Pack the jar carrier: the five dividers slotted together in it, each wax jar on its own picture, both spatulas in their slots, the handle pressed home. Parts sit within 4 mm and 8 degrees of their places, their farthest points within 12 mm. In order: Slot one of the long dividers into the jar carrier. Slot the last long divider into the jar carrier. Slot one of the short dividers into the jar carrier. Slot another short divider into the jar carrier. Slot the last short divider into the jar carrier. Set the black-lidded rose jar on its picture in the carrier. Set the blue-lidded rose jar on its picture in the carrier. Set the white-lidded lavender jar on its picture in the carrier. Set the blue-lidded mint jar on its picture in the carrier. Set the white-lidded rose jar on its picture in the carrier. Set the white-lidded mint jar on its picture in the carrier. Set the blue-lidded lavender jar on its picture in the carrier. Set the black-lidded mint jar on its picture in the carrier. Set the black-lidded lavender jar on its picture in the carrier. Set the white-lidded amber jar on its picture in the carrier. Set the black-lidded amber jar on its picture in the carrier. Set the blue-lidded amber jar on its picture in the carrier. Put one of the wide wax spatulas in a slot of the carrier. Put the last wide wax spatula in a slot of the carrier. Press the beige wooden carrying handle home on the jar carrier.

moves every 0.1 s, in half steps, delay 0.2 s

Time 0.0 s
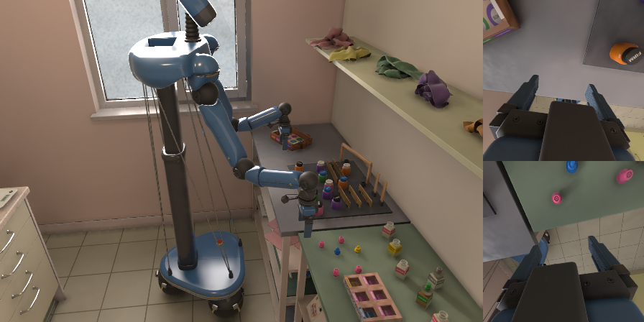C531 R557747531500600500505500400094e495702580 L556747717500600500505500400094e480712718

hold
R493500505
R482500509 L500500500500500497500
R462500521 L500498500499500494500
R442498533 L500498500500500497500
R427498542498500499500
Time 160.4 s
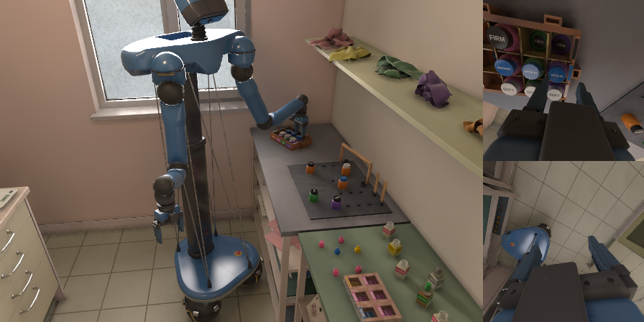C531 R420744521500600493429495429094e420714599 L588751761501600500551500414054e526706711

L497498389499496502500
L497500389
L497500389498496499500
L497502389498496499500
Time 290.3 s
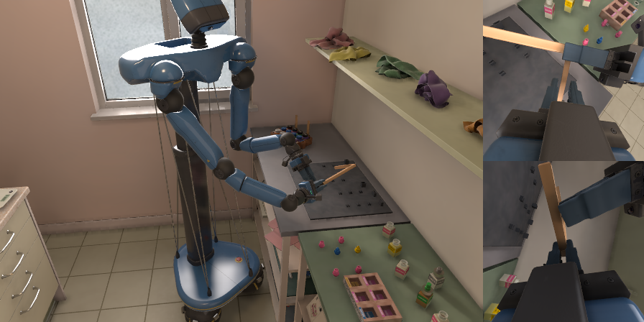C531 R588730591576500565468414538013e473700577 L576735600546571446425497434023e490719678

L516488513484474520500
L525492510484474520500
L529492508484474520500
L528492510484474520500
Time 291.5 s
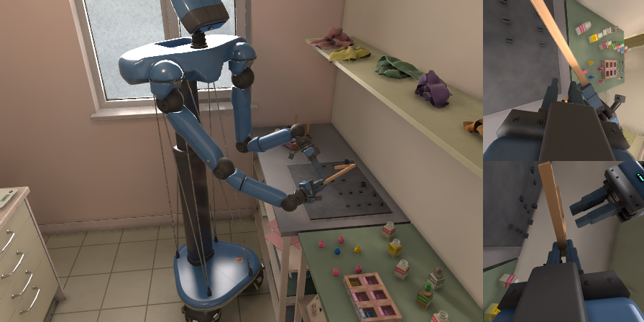C531 R588730591576500565468414538013e473700577 L590728607545571445485446417023e497719672

L525492510484474520500
L525492507484474520500
L526492509485472519500
L525494510485474519500
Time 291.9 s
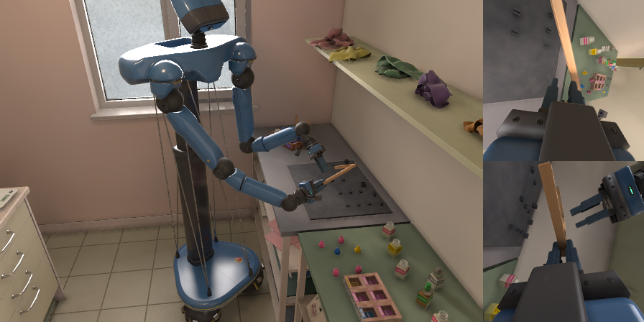C531 R588730591576500565468414538013e473700577 L596727609545571445510435425023e502719670

L526492509482474519500
L526492509482474519500
L524492509486478517500
L521494509491484511515
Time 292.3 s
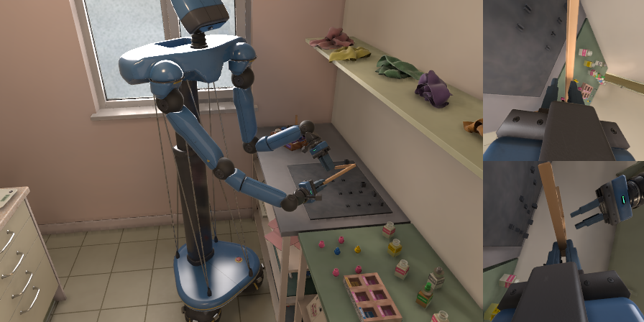C531 R588730591576500565468414538013e473700577 L602725611546570446535430438023e507719669

L513496506496492505500
L507496504499498502500
hold
hold
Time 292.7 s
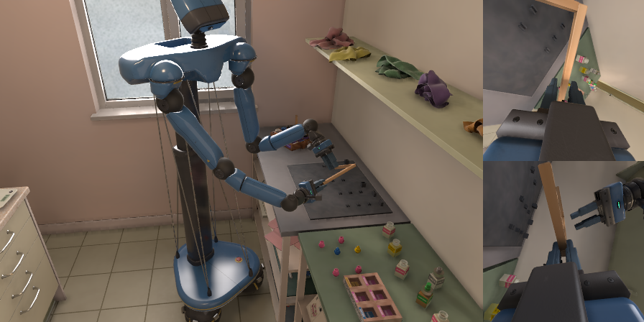C531 R588730591576500565468414538013e473700577 L606724613546571446546429446033e511718668

L498500499
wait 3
R500498500483500486500
R500498500466500472500
R499498502449500456500
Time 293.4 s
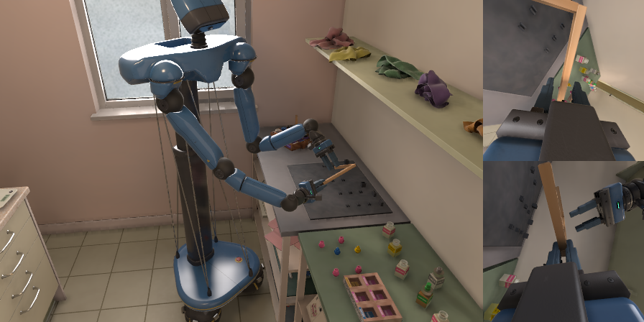C531 R588730591576500565468414538013e473700577 L606724613546571446546429446038e511718668

R499498502435500444500
R500500500428500439500
R500500500427500438500
R500498500427500438500
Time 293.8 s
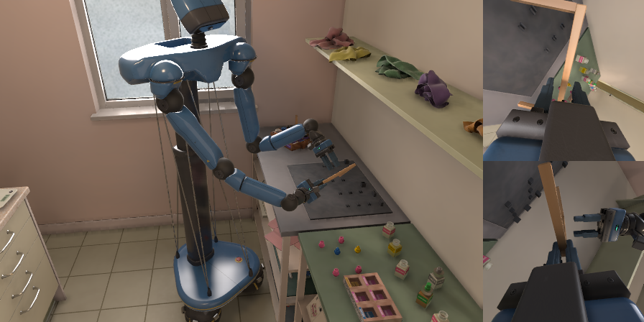C531 R588730591576501564446447565013e473701578 L606724613546571446546429446038e511718668

R500498500427500438500
R498498499427500438500
R497498500430498440500
R499500502442498450500
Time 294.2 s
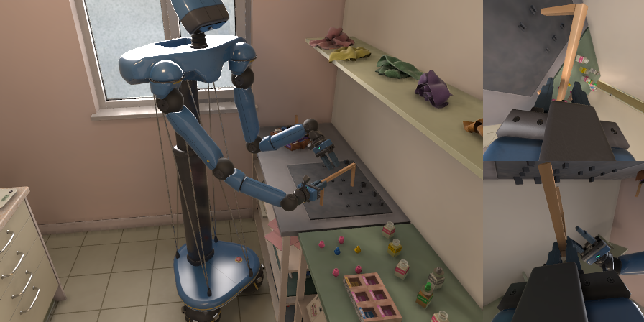C531 R588730591577501564437517576013e473701578 L606724613546571446546429446038e511718668

R500498500459500464500
R500498500477500481500
R500500500492500494500
R500498500
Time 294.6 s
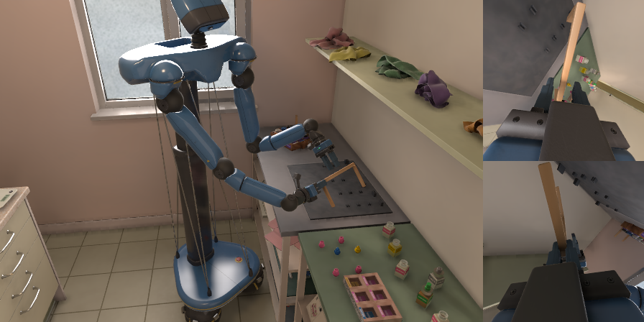C531 R588730591577500564453568556013e473700578 L606724613546571446546429446038e511718668

hold
L501500498
L505508494
L511518486
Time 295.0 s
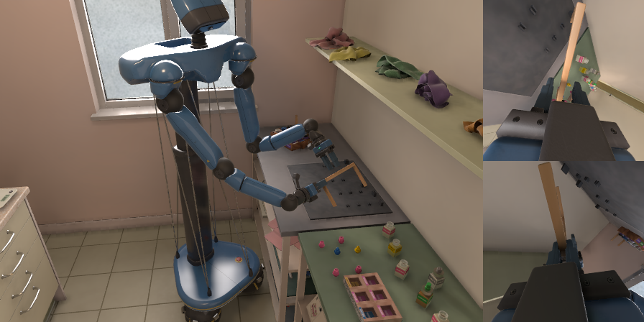C531 R588730591577500564455571554013e473700578 L606724613546571446546429446038e511718668

L516526480
L520528478
L517524483
L511516486498502499500
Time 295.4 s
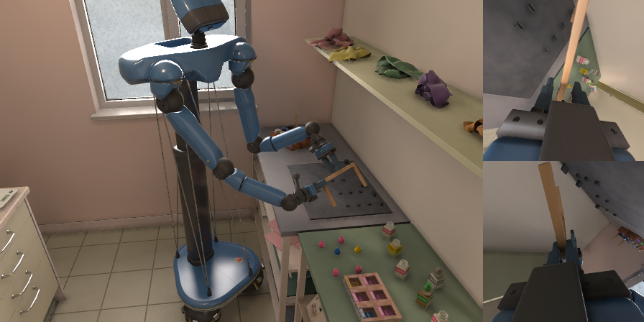C531 R588730591577500564454571554013e473700578 L608728610546571446546429446038e512718667

L506508492
L501502498500500500500
hold
L497498500500500500462
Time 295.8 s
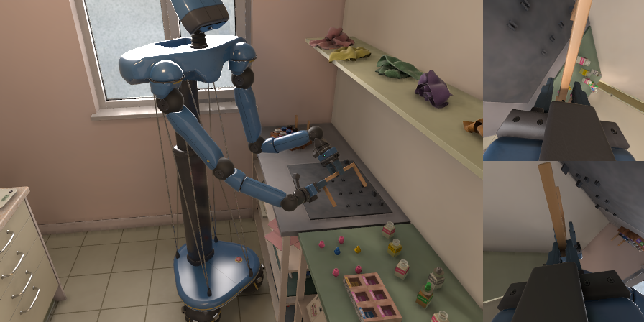C531 R588730591577500564454571554013e473700578 L611732607545570445545429446038e514717666

hold
hold
hold
hold
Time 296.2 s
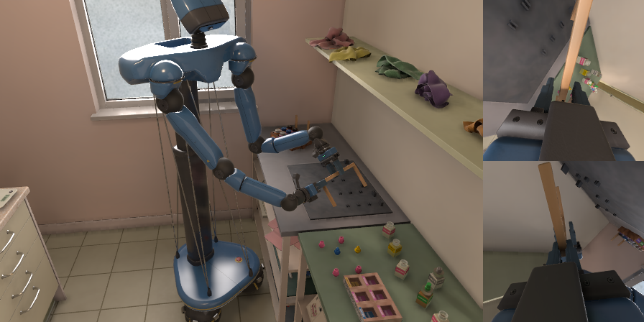C531 R588730591577500564454571554013e473700578 L611732607545570445545429446038e514717666

hold
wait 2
R500498500501500498517
hold
L500500500
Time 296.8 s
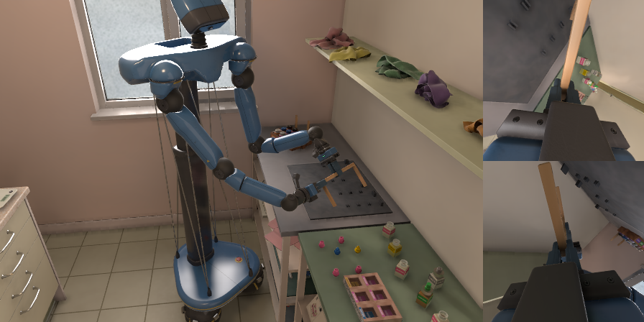C531 R588730591576501564454571554013e473700578 L611732607545570445545429446013e514717666

hold
hold
hold
hold
